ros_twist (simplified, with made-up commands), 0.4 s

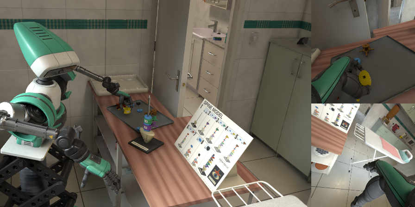R 370 -455 228, 0 0 -100, 100 0 0, 96, tips 15 -12 123, 21 106 124, 4 106 125, -13 107 122, -28 104 102. L 406 535 49, 21 -30 -93, -82 -57 0, 26, tips 15 -18 124, 15 -76 125, 6 -43 68, -10 -40 60, -21 -40 55. Base. Camera 495 -1348 958, 5 91 -41, 100 -2 7

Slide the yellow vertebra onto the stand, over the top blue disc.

right_twist: {linear: {x: 0.000, y: 0.000, z: 0.000}, angular: {x: 0.00, y: 0.00, z: 0.00}}
right_gripper: {position: 0.096}
right_thumb: {thumb_x: 0.000, thumb_y: 0.000, thumb_z: 0.000}
right_index: {index_x: 0.000, index_y: 0.000, index_z: 0.000}
right_middle: {middle_x: 0.000, middle_y: 0.000, middle_z: 0.000}
right_ring: {ring_x: 0.000, ring_y: 0.000, ring_z: 0.000}
right_little: {little_x: 0.000, little_y: 0.000, little_z: 0.000}
left_twist: {linear: {x: 0.062, y: -0.127, z: 0.203}, angular: {x: -0.01, y: 0.01, z: -0.66}}
left_gripper: {position: 0.012}
left_thumb: {thumb_x: 0.000, thumb_y: 0.000, thumb_z: 0.000}
left_index: {index_x: 0.000, index_y: 0.000, index_z: 0.000}
left_middle: {middle_x: 0.000, middle_y: 0.000, middle_z: -0.009}
left_ring: {ring_x: 0.001, ring_y: -0.003, ring_z: -0.007}
left_little: {little_x: -0.001, little_y: -0.003, little_z: -0.006}
cmd_vel: {linear: {x: 0.000, y: 0.000}, angular: {z: 0.000}}
